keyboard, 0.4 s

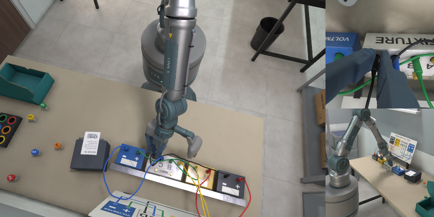R 7 766 159, -16 90 -41, 86 -7 -50, 9. Base. Camera 830, 4 91 42, 100 -4 0

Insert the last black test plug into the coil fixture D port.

> d1 r7 z15
